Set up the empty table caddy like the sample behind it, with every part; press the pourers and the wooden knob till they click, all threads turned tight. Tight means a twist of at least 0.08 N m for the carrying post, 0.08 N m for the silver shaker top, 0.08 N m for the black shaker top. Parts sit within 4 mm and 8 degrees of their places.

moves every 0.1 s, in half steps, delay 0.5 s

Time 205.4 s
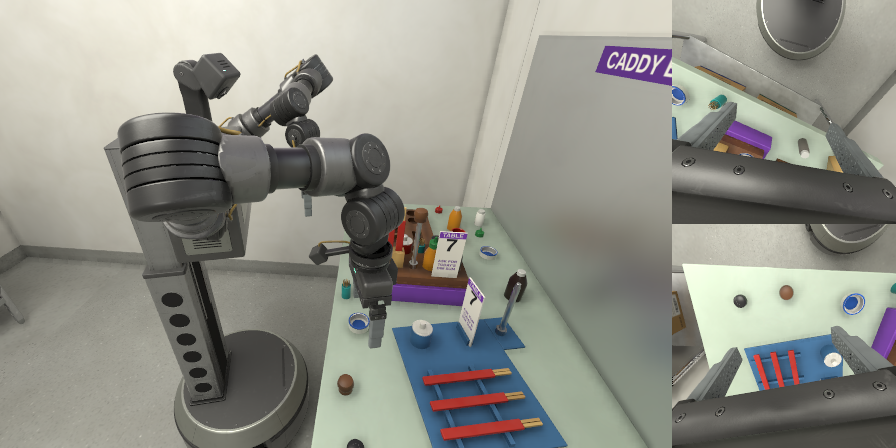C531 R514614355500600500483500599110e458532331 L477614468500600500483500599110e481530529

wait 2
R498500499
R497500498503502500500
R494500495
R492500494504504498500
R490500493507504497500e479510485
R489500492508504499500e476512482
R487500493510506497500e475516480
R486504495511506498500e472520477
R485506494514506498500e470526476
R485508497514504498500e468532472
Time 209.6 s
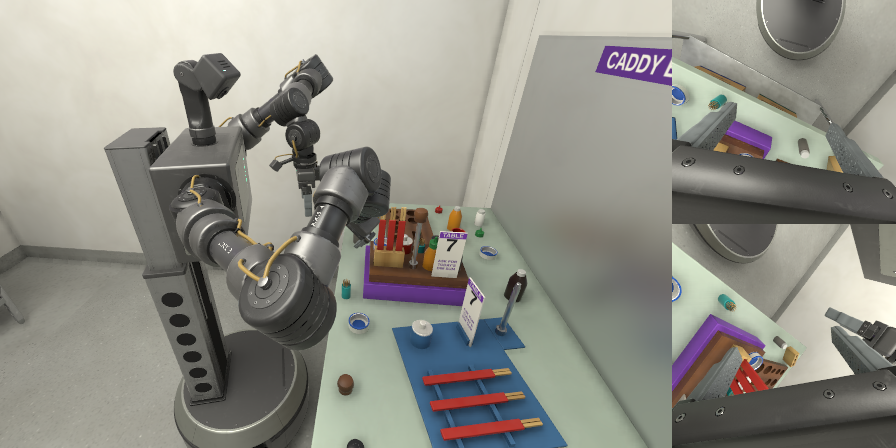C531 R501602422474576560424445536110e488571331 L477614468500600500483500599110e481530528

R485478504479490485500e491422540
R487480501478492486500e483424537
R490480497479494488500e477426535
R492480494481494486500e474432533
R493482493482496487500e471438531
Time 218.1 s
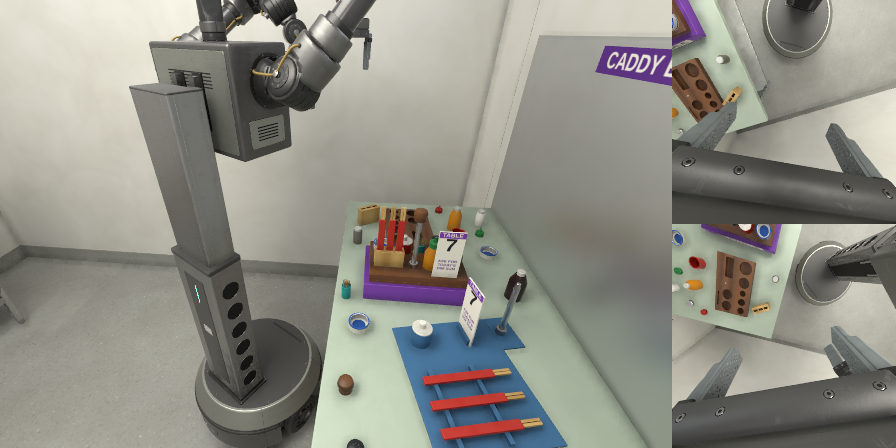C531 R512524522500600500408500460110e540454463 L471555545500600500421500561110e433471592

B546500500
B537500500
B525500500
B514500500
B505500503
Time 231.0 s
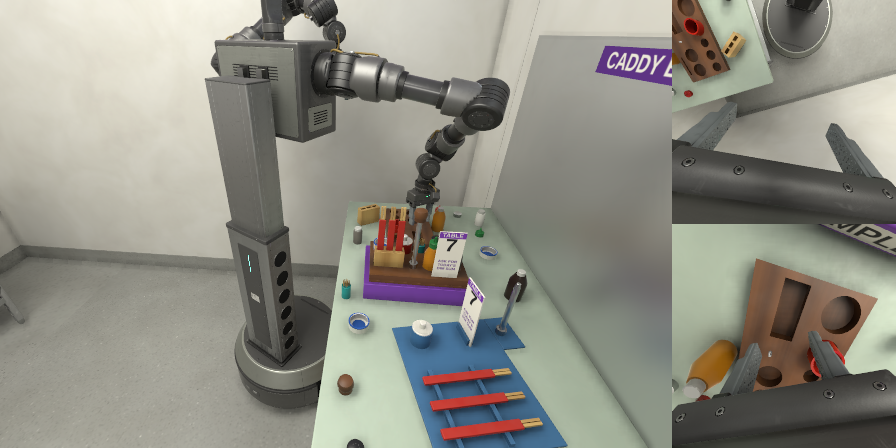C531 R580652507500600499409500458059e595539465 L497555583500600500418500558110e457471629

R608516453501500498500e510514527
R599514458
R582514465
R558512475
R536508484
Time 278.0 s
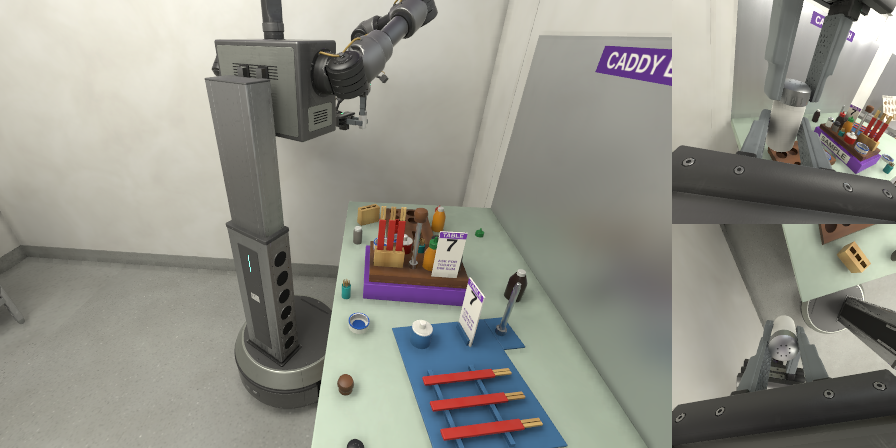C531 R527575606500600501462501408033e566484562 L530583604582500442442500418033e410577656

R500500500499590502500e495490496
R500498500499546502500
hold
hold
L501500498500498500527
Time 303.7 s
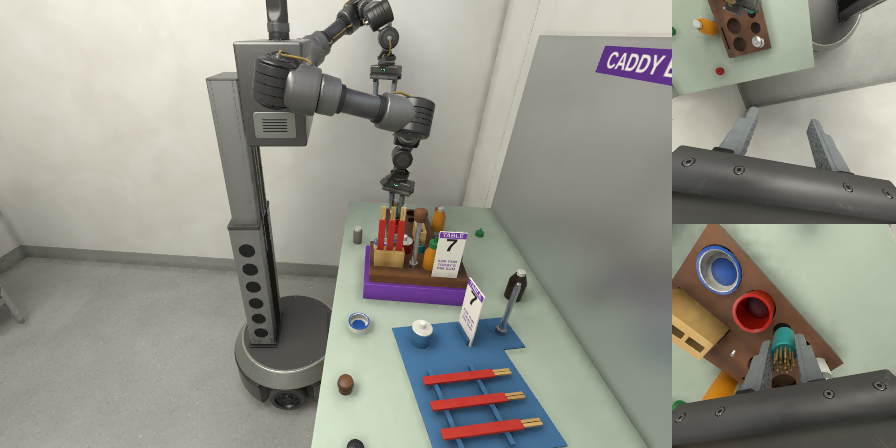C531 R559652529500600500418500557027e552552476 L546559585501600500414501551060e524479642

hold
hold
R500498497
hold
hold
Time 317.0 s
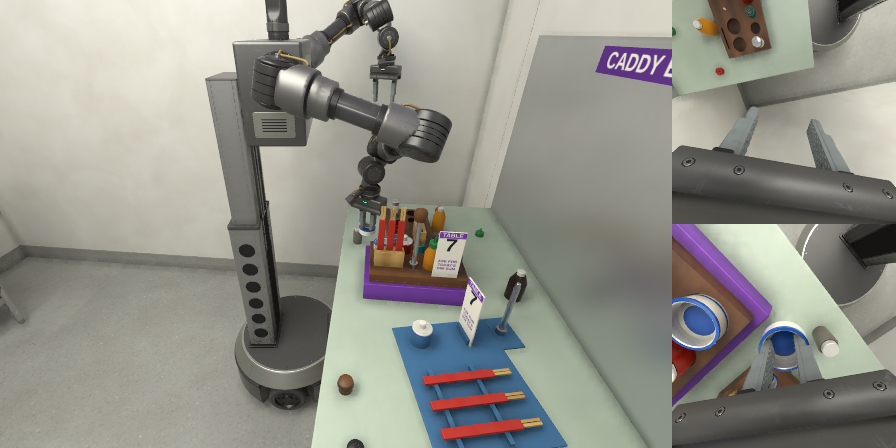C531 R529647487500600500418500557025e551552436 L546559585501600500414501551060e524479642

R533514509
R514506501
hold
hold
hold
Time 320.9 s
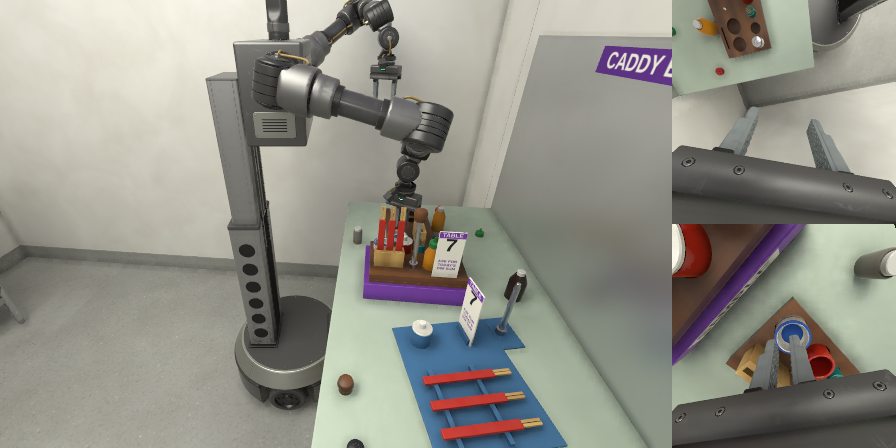C531 R557646493500600500418500558015e553547440 L546559585500600499414501551060e524480642

R497402419e452402426
R497402419e444410430
R497414419e439426434
R498436414e435440436
R498462404e432470434
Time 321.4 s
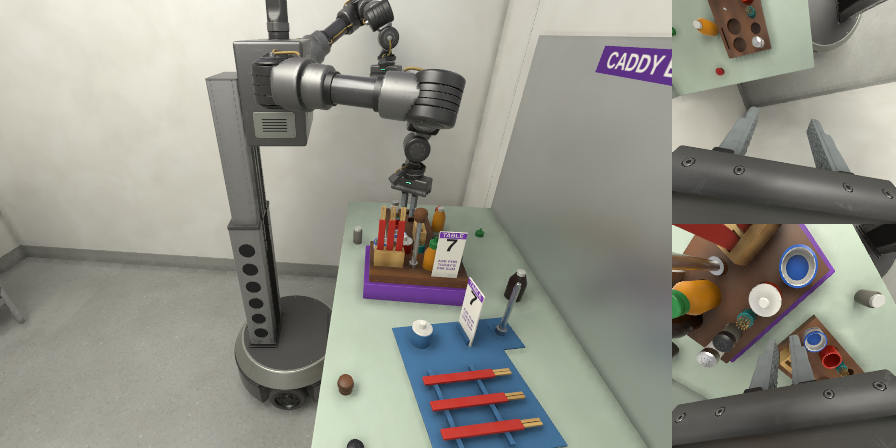C531 R556618469500600500418500557015e545522412 L546559585500600499414501551060e524479642

R499486393e430500432
R497516392e434518435
R498550407
R499574420
R500590426
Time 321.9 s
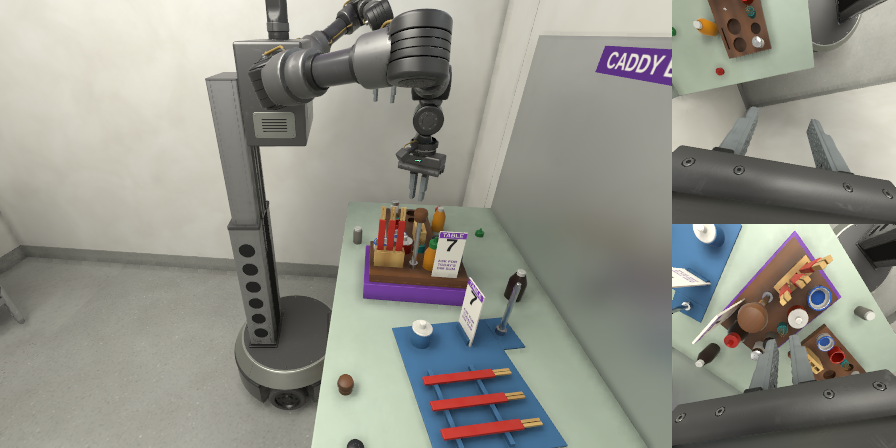C531 R555597448500600500418500558015e532505397 L546559585501600499414501551060e524479642

R500598426
R498602424e473568476
R498600424
R496602423
R498598427
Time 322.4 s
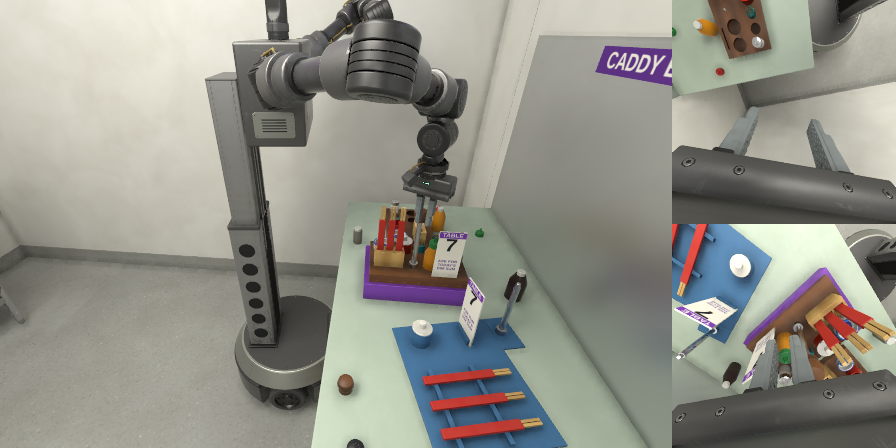C531 R555607420500600500418499557015e515515381 L546559585501600500414501551060e524479642

R499588437
R499574447
R500552466
R500532480
hold
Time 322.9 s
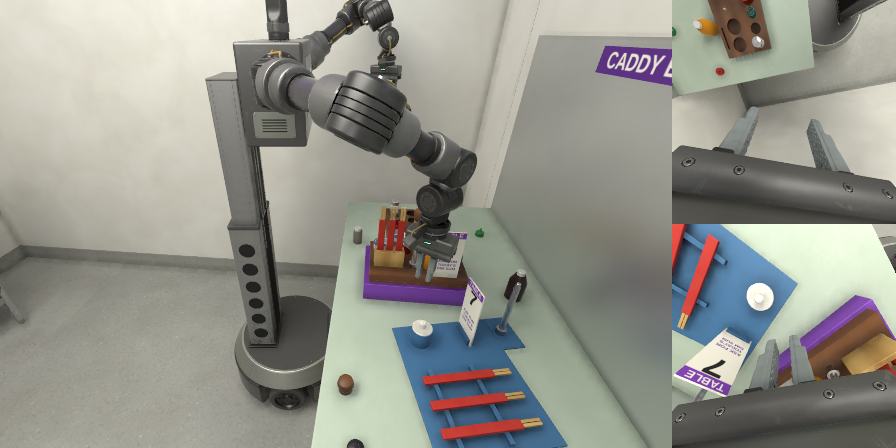C531 R554635399499600500418499557015e510531377 L546559585501600500414501551060e524480642

hold
hold
hold
hold
R500500500500500500521
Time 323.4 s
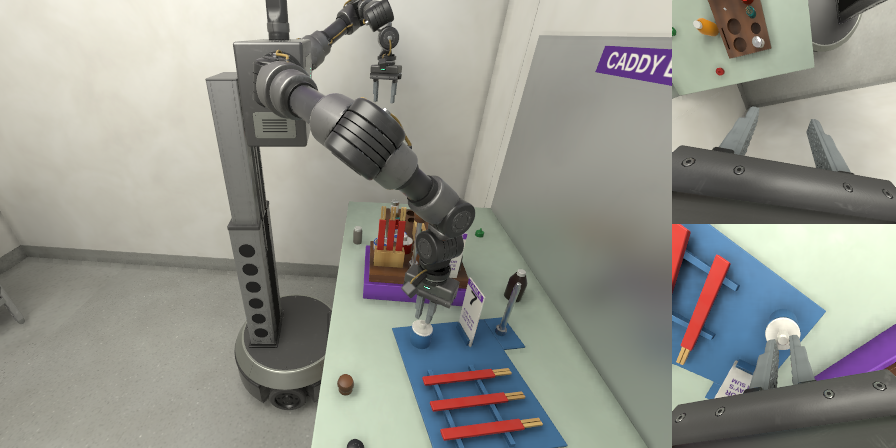C531 R554651389499600500418499557015e511537378 L546559585501600500414501551060e524480642

hold
hold
hold
R500502500
R503512502
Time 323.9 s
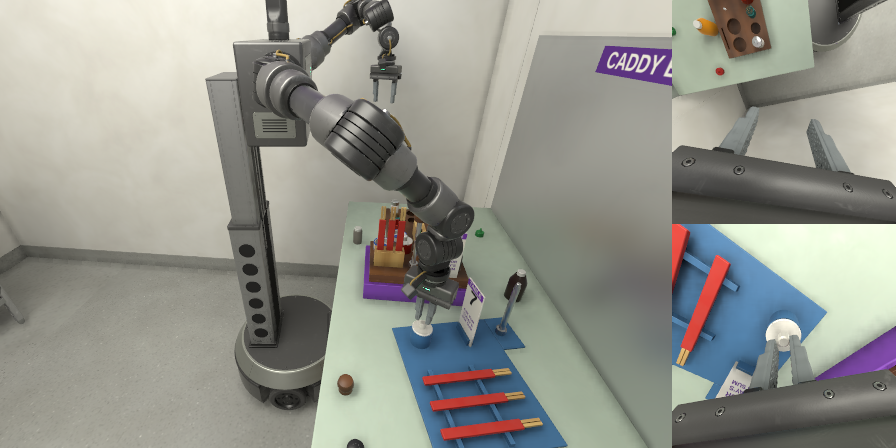C531 R554650389500600500418500557015e511537378 L546559585500600500414501551060e524480642

R506524505
R505530504498502499500
R503526500
R498516499
hold
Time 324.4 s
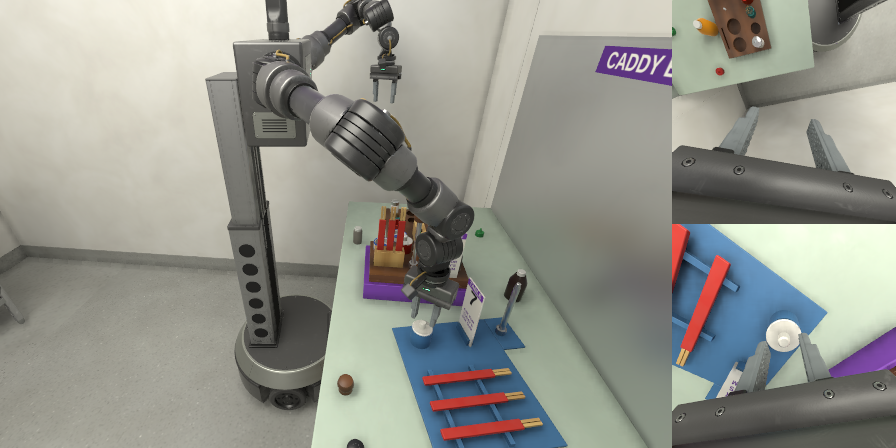C531 R554651389500600500418500558036e511537378 L546559585501600500414501551060e524480642

hold
hold
R500500500500500500464
hold
hold
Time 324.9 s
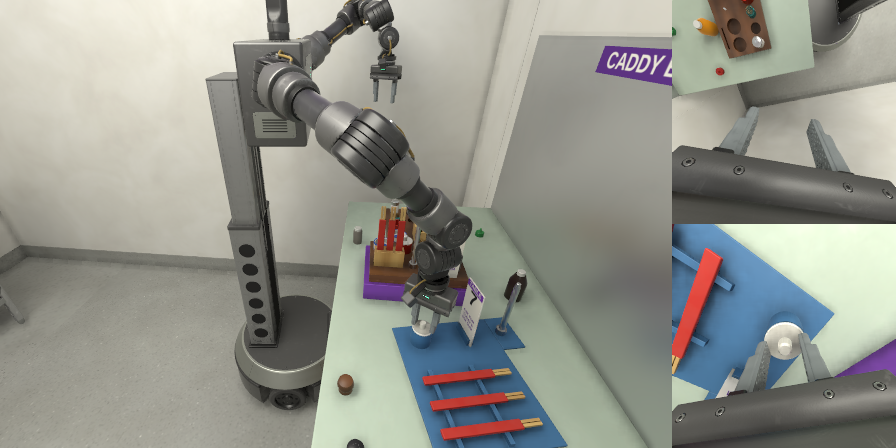C531 R555657389500600499419500558036e513541380 L546559585500600500414501551060e524480642

hold
hold
hold
R500498500
R502482501
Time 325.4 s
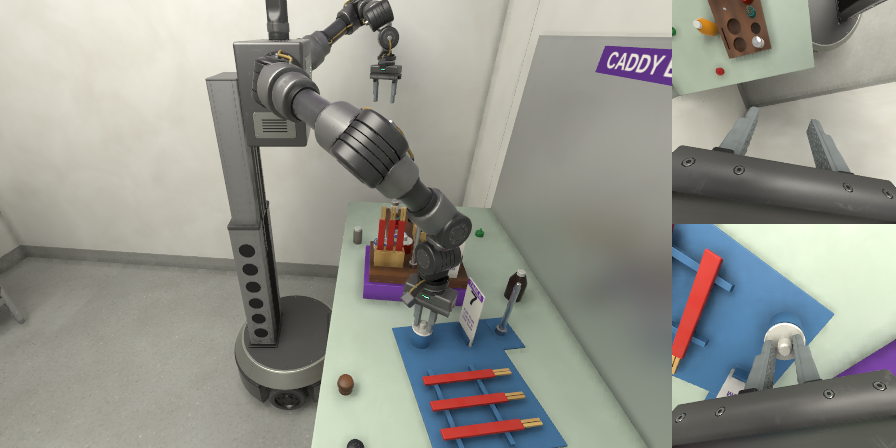C531 R555657389500600499419501558016e513542380 L546559585500600500414501551060e524480642

R502464501
R500448500
R499438502
R498428506
R501420513
R501418536
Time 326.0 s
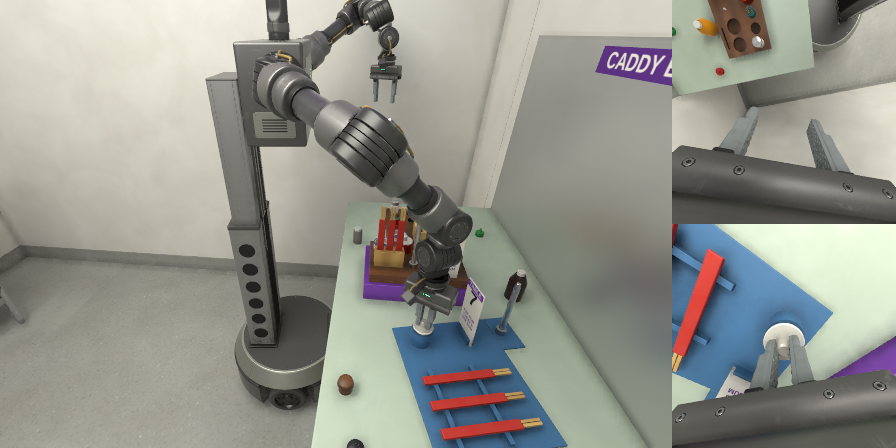C531 R555654389500600499419501558014e513541380 L546559585500600500414501551060e524480642

R501416557
R502406568502498501500
R502394568
R502388568e516448512
R502386568e525430520
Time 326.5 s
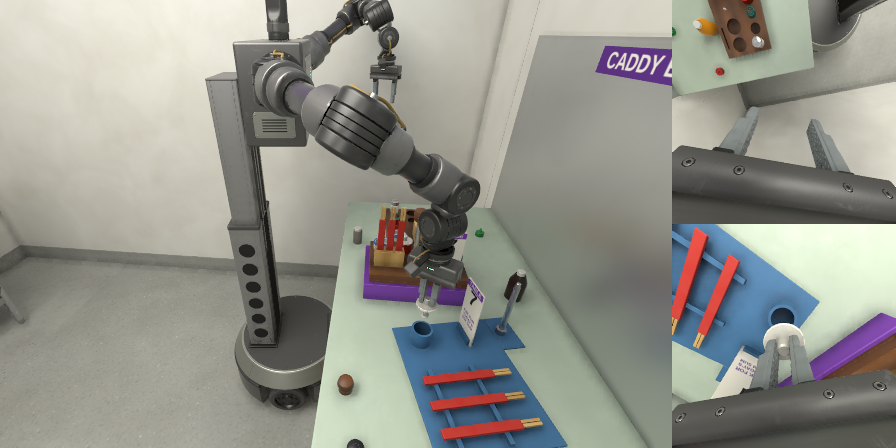C531 R555635391501600499419501558014e507532375 L546559585500600500414501551060e524480642

R502386568e527416527
R502386568e525406533
R502390568e521398540
R501392570e520404547
R500416579e526428549
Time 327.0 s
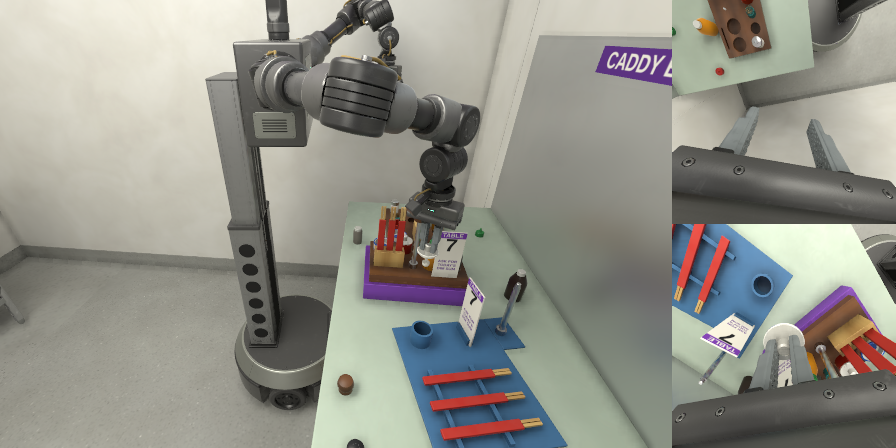C531 R555608409501600500418501557014e508521376 L546559585500600500414501551060e524480642

R502446590e539450553
R505482602e556468563
R507512614e569484572
R505546612e577508575
R504574604e580532577
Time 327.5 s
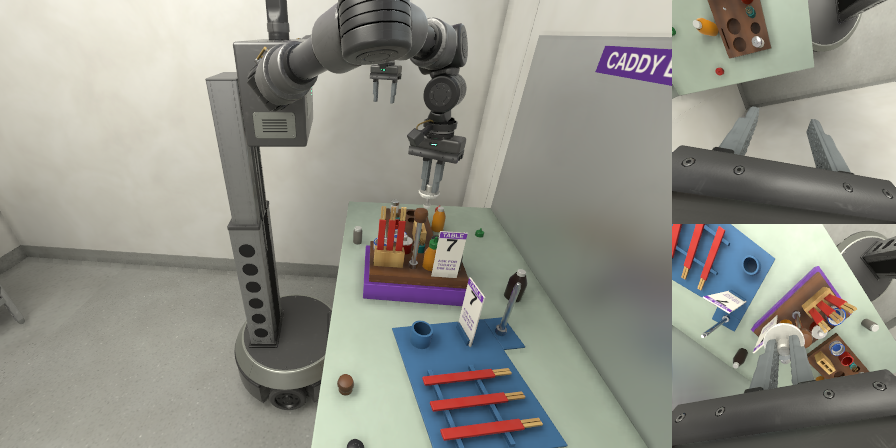C531 R556577430501600500418501558014e515493387 L546559585500600500414501551060e524480642

R503588598e579546582
R504590594e575562581
R504590594e569574585
R502592596e561572593
R504592597
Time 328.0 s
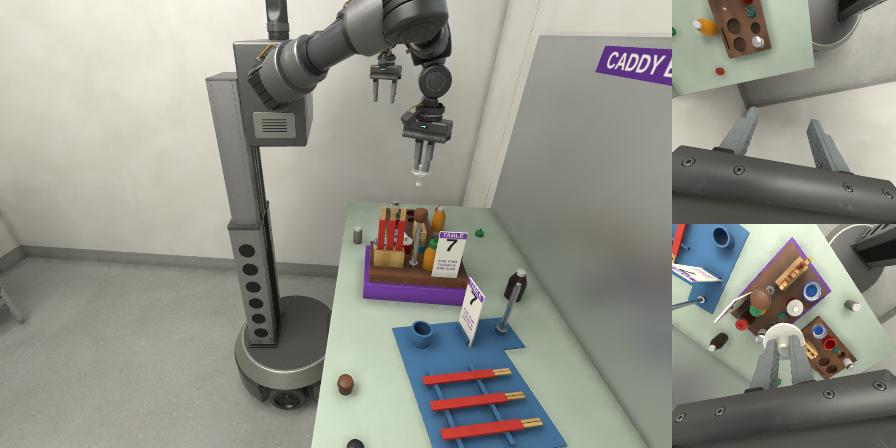C531 R557583459500600499418501558014e534491407 L546559585501600500414501551060e524479642

R504592597
R505590595
R504590594
R503592591
R503594588e505572600
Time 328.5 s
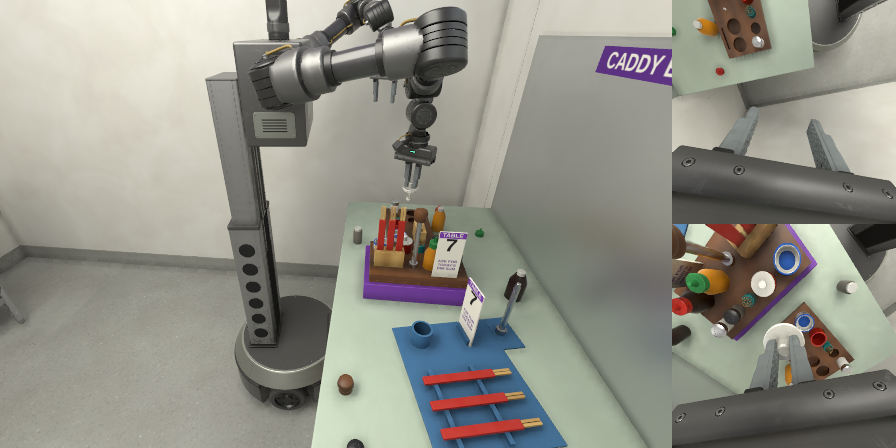C531 R558607484500600500418500558014e552509432 L546559585501600500414501551060e524480642

R504596570
R503596544
R502580518
R503554502
R502526497
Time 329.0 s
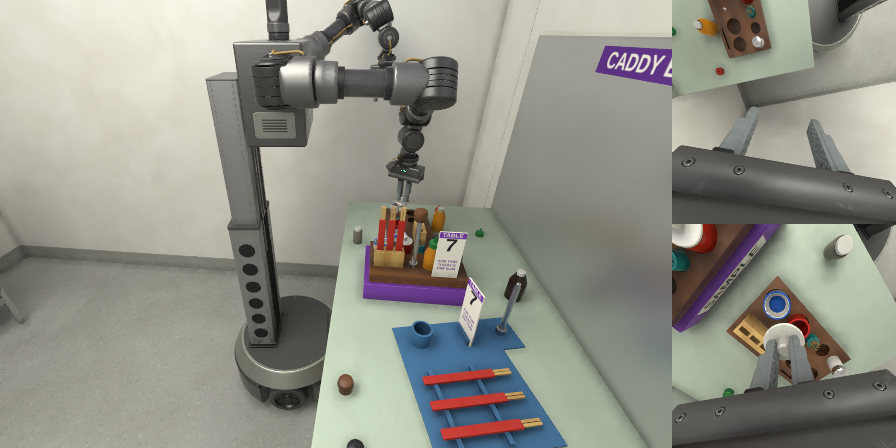C531 R559632510500600500418500558014e557530459 L546559585501600500414501551060e524479642

hold
R501500498
R500500500
R500502500
R498504499
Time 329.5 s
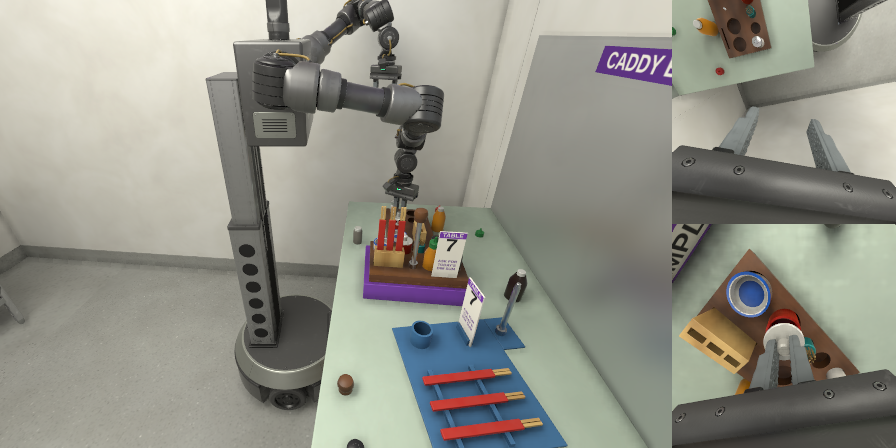C531 R559650516500600500418500558014e555543467 L546559585500600500414501551060e524479642

R498508499
R498510499
R498512499
R498512499
R500510500
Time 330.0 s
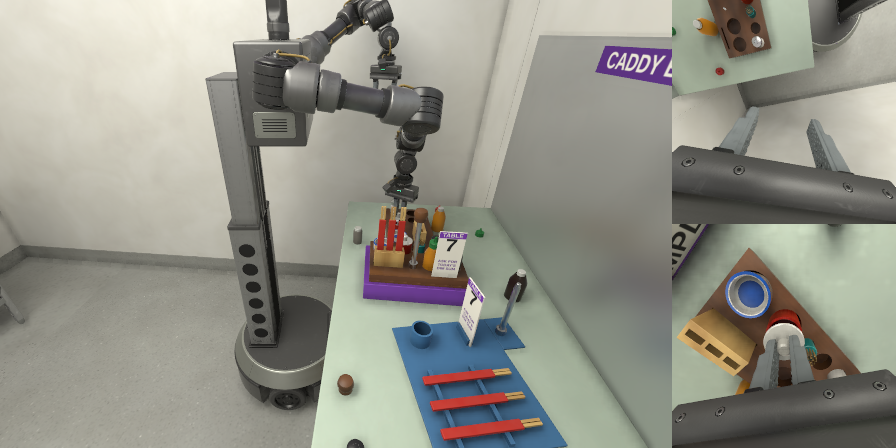C531 R559650516500600500418500558014e555544467 L546559585500600499414501551060e524479642

R501510498
R500508497
R498504499
hold
hold
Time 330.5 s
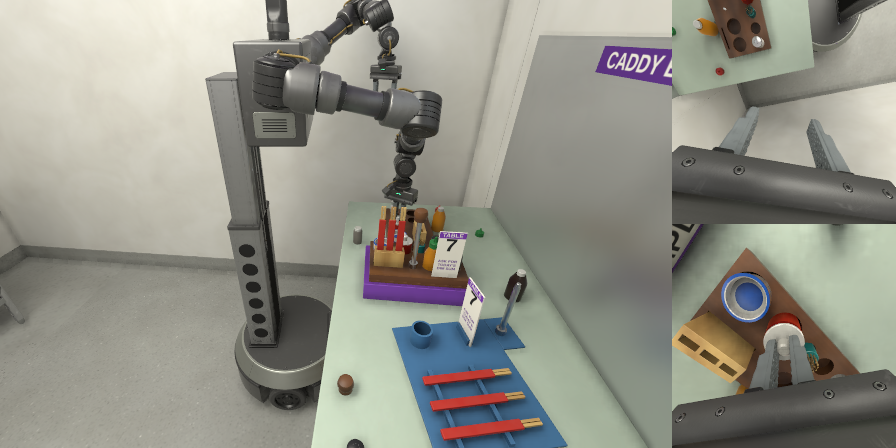C531 R559653516500600500418500558014e555546467 L546559585500600500414501551060e524479642

R500500500500500500538
hold
hold
hold
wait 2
R500492500
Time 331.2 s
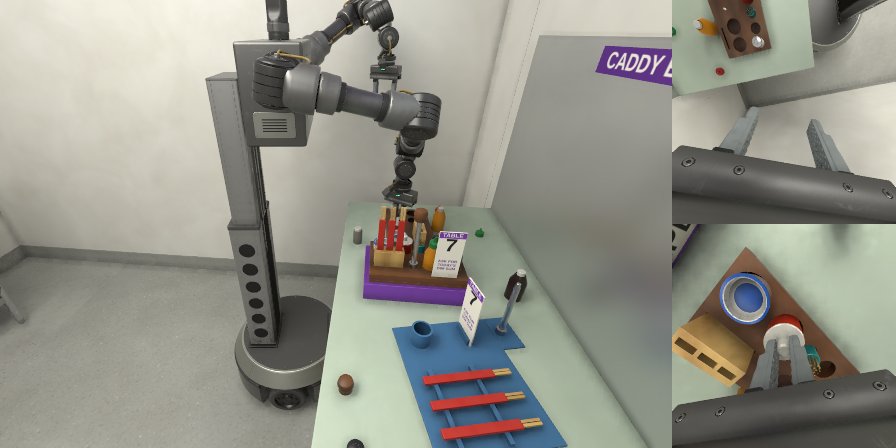C531 R559655516500600500418500557018e555548467 L546559585501600500414501551060e524479642

R500478500
R498462499e507468500
R495450496500498500500
R485454487500496500500
R469472471500494500500
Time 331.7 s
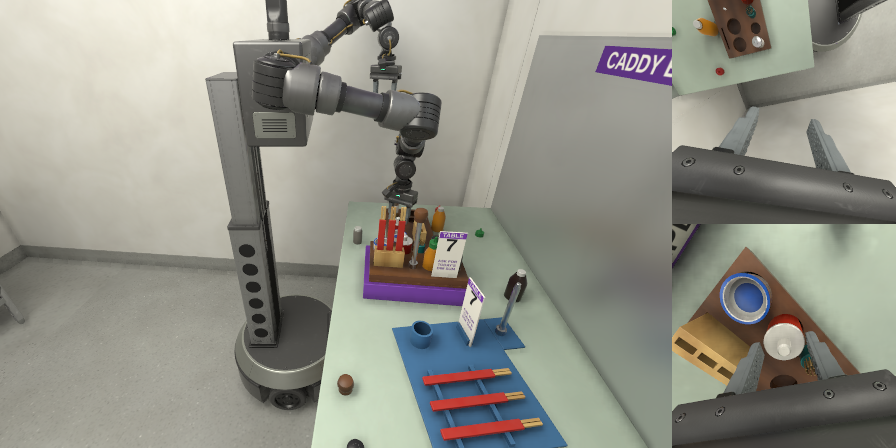C531 R559655516500600500418500557052e555548467 L546559585500600500414501551060e524479642

R452490453500492500500
R435502436499490502500
R425502423499488502500e499500440
R421494415500488500500e496496433
R423484412500488500500e494490429
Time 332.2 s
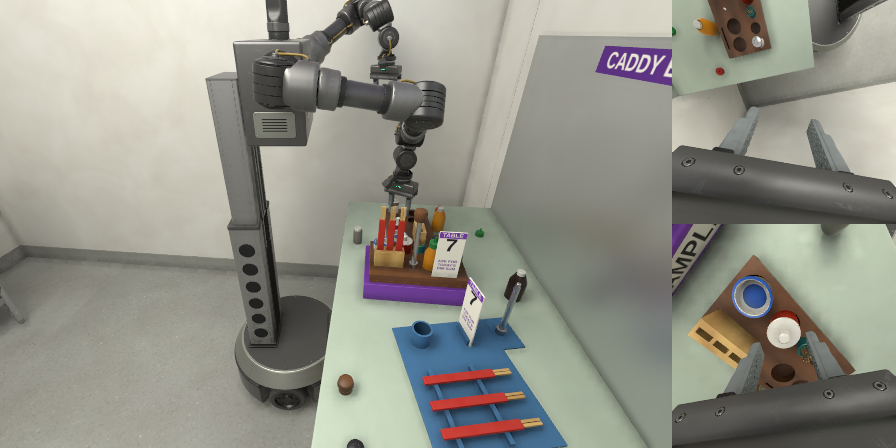C531 R557644514501600500417501556052e556539462 L546559585500600499414501551060e524479642

R427480410499488502500
R430480410499488502500e482512413
R433482405500488500500e473518404
R437492403500488500500e462528396
R441504401499488502500e447536385
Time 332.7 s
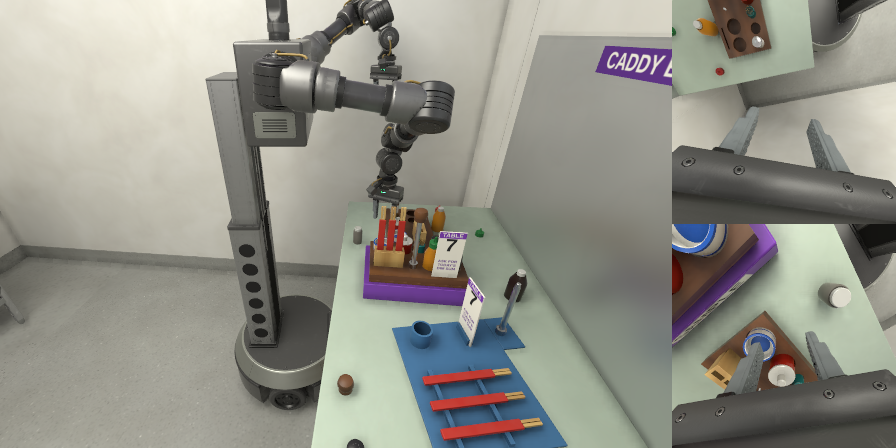C531 R540643497501600500412501548052e556539449 L546559585500600500414501551060e524480642

R442512399499488502500
R446516397500488500500
R452518396500488500500e382524356
R456518394500488500500e357512360
R459518389498488499500e343492369
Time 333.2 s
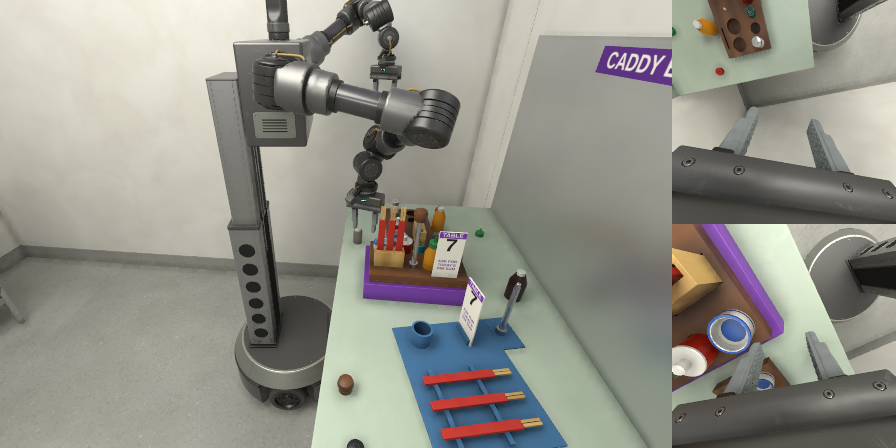C531 R521639472501600500407501538052e550542425 L546559585500600499414501551060e524480642

R464516385498488499500e338472390
R470516387500488500500
R475516388500486500500
R480516387500486500500
R486518386500488500500
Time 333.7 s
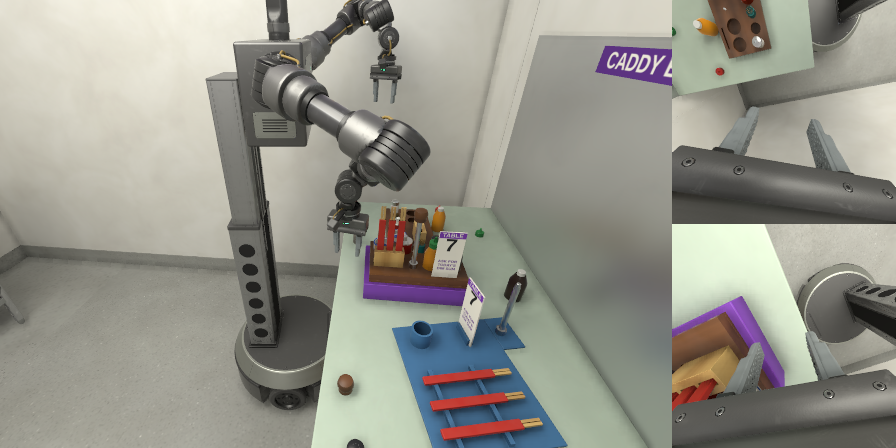C531 R507643444500600500404500527052e522548388 L546559585500600499414501551060e524480642

R489518386500488500500
R494516385498486499500
R498516383498486499500
R503516384500488500500
R508516387500488500500
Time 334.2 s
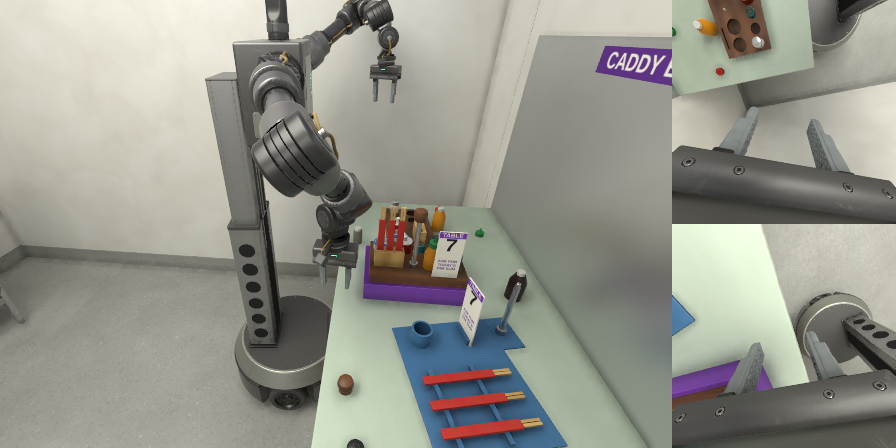C531 R499648409500600500401500515052e476536366 L546559585501600499414501551060e524480642

R510516387500488500500
R516516386498488499500
R520516386498488499500
R523518386500488500500
R526522388499488502500
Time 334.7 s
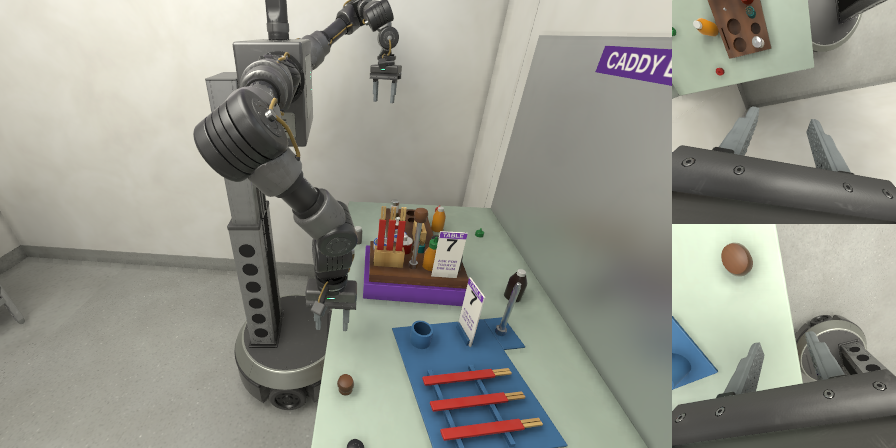C531 R498653381500600500400500504052e466532364 L546559585501600500414501551060e524480642

R527522394497488500500
R526522406498490499500
R522520425498492499500
R515516449497494500500
R509510470
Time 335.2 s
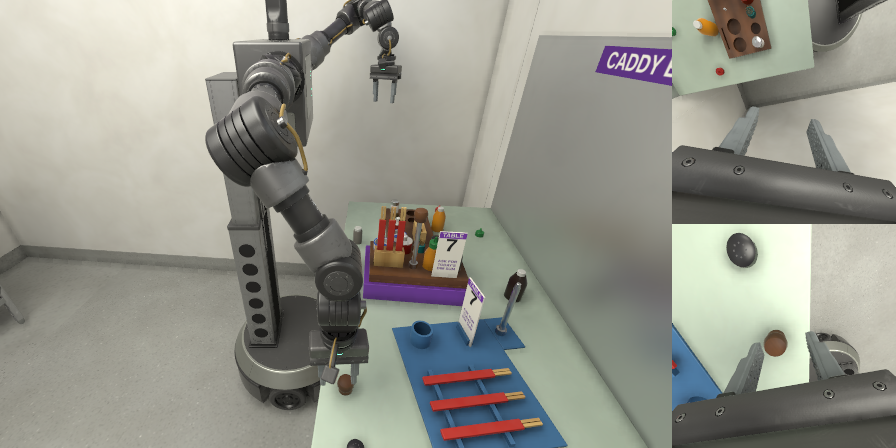C531 R502657350500600501400500493052e471535365 L546559585501600500414501551060e524480642

R504504488
hold
hold
hold
R504516501500498500500
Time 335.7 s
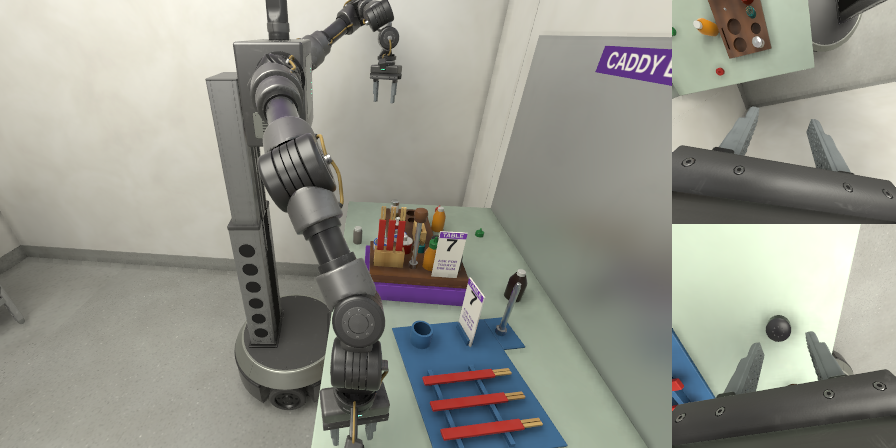C531 R509663326500600500401500483052e487550370 L546559585501600500414501551060e524480642

R509530501
R508534503
R502530501
R500518500
hold
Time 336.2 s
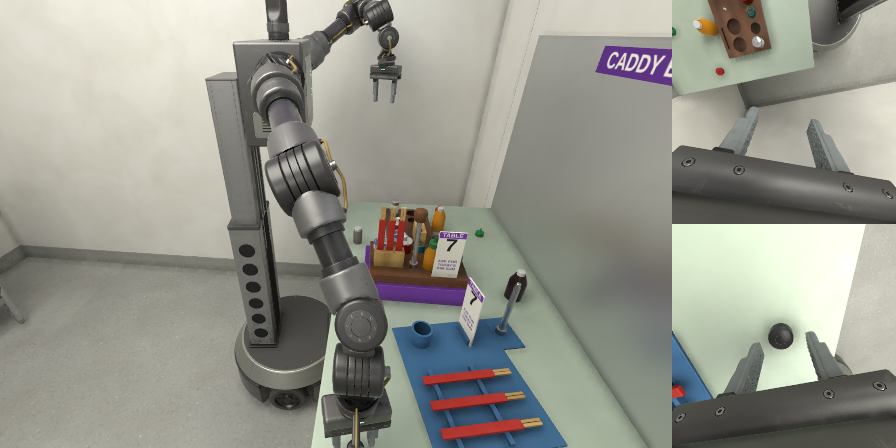C531 R509664325500600499401500483052e487552371 L546559585501600500414501551060e524480642

hold
hold
hold
hold
hold
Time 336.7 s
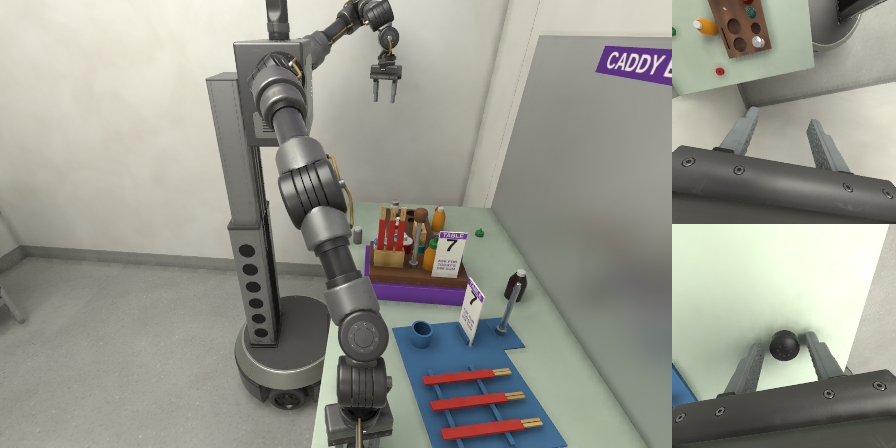C531 R510671326500600500402500483052e490560374 L546559585500600500414501551060e524480642

R501498498
hold
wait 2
R500500500500500500474
hold
hold
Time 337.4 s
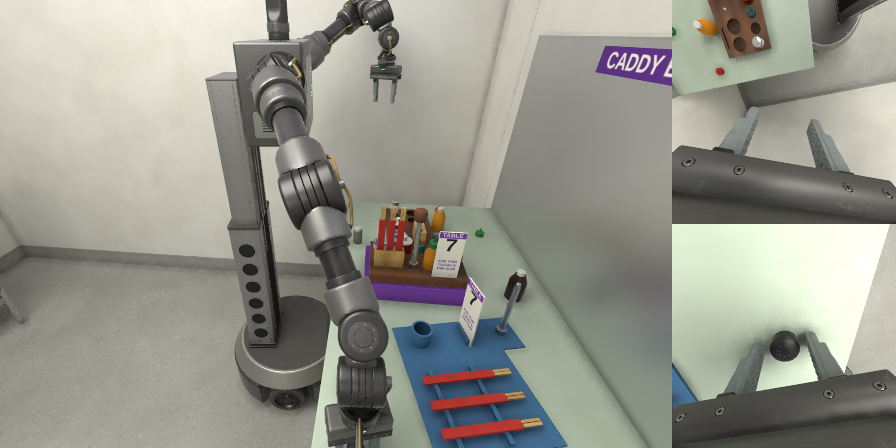C531 R510671326500600500402500483052e490560374 L546559585500600500414501551060e524480642

hold
hold
hold
R499494502
R499482502
R498470503501494498500
